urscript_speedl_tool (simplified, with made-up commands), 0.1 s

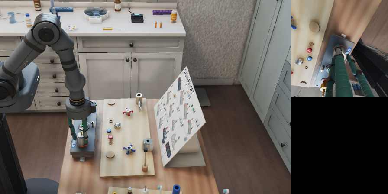R -247 1004 1026, 0 100 0, -35 0 -94, 49. Base. Camera 1093, 2 60 80, 100 -4 0

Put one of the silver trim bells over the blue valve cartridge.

speedl(in_tool([0.000, 0.000, 0.000, 0.00, 0.00, 0.00]), a=5)
rq_move(129)
set_base([0.000, 0.000, 0.00])
